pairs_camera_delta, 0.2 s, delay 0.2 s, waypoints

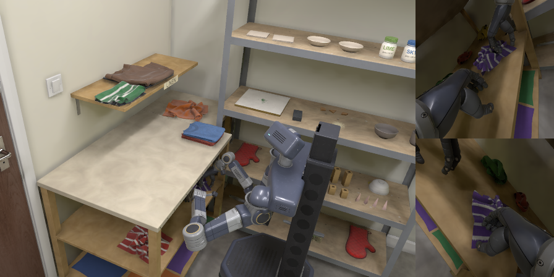R -11 288 2154, -9 86 50, -100 -9 -2, 39, tips 15 20 124, 21 74 125, 4 74 126, -13 74 122, -28 76 109. L -89 367 1968, -12 75 65, 27 66 -71, 40, tips 15 -19 124, 21 -74 125, 4 -75 125, -13 -75 122, -28 -77 109. Base. Camera 1837, 7 -86 -50

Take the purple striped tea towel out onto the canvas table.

R: position x=-1 y=+0 z=-1 rotation rx=-0.1 ry=-0.4 rz=+0.2 grip=+1 thumb thumb_x=+0 thumb_y=+0 thumb_z=+0 index index_x=+0 index_y=+0 index_z=+0 middle middle_x=+0 middle_y=+0 middle_z=+0 ring ring_x=+0 ring_y=+0 ring_z=+0 little little_x=+0 little_y=+1 little_z=+0 | L: position x=+0 y=+1 z=-1 rotation rx=+0.0 ry=+0.1 rz=+0.1 grip=-1 thumb thumb_x=+0 thumb_y=+0 thumb_z=+0 index index_x=+0 index_y=+0 index_z=+0 middle middle_x=+0 middle_y=+0 middle_z=+0 little little_x=+0 little_y=+0 little_z=+0 | base forward=+0 left=+0 turn_left=+0.0
